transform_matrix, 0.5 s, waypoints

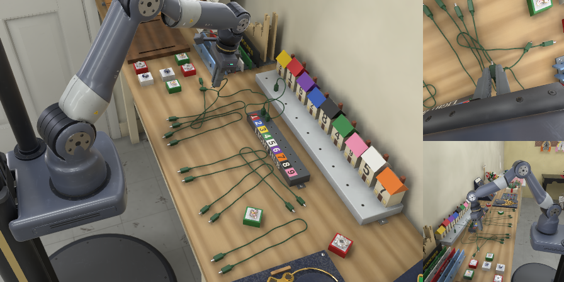R 520 194 964, -22 7 -97, 6 100 6, 11. Base. Camera 117 -913 1848, 24 68 -70, 94 -33 0
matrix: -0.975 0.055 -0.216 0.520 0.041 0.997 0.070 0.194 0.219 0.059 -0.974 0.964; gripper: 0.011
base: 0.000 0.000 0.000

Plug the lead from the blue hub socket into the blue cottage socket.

matrix: -0.939 -0.018 0.344 0.651 -0.002 0.999 0.045 0.104 -0.344 0.042 -0.938 1.002; gripper: 0.000
